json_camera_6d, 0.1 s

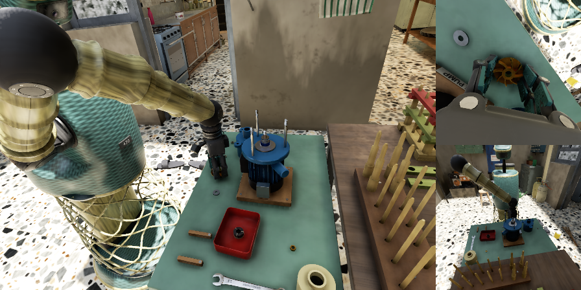R 1 86 884, 12 81 57, -25 -53 81, 55. Camera 597, -13 -81 -57
{"arm": {"position": [0.001, 0.086, 0.884], "rotation": [-0.959, 0.245, -0.141, -0.254, -0.528, 0.810], "gripper": 0.055}}

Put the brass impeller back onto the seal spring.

{"arm": {"position": [-0.005, 0.050, 0.859], "rotation": [-0.959, 0.245, -0.141, -0.254, -0.528, 0.810], "gripper": 0.049}}
